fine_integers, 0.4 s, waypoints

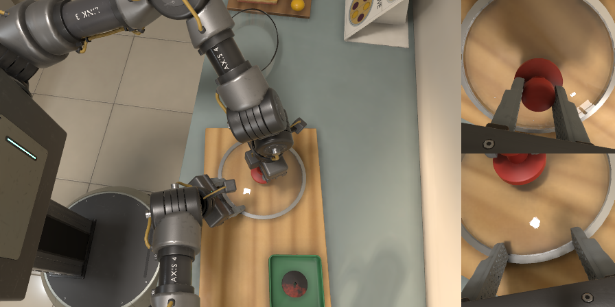R 502 89 37, 46 37 -81, 63 -78 0, 72. L 577 151 78, 0 0 -100, 46 -89 0, 32. Base. Camera 530 -146 909, -4 37 -93, 100 7 -1
50209,8917,3700,-26492,-9340,-8578,7201,57744,15105,7788,30524,7412,-63,3214,0,0,0

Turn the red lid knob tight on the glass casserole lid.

50262,8916,2993,-26671,-9277,-8392,7225,57899,15210,7825,30510,7479,-15,4314,6,0,2
